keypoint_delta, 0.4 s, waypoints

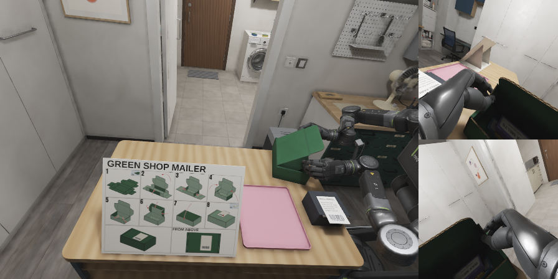R 530 578 859, -89 30 -33, -41 -23 88, 3, tips 18 39 124, 21 60 126, 4 55 125, -12 48 120, -28 53 110. L 480 579 648, -70 42 58, 70 22 68, 0, tips 18 -39 124, 22 -57 126, 4 -51 125, -13 -50 121, -28 -50 109. Base. Camera 1564, 6 61 79, 99 -10 0

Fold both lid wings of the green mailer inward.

R512542497492481502496475491t496518492i500487496m501497498r500500500l500500500 L516535506490496492486484489t499482492i498511496m500504498r501501500l500499500 B500500500
